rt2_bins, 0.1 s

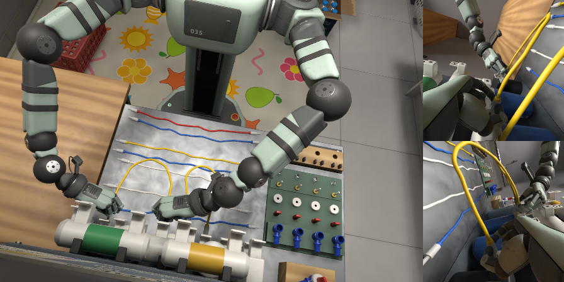R 640 -174 94, 41 26 -87, -3 96 27, 3, tips 15 27 90, 15 48 91, 6 38 53, -8 36 47. L 641 -23 164, 40 -22 -89, -3 97 -25, 2, tips 17 -28 90, 16 -48 91, 6 -38 53, -9 -37 47. Base. Camera 755 37 956, -41 3 -91, -16 98 10

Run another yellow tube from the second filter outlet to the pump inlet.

0 128 128 128 128 128 128 255 128 128 128 128 128 128 128 128 128 128 128 128 128 128 128 128 128 128 255 128 126 127 129 129 127 128 128 128 128 128 128 128 128 128
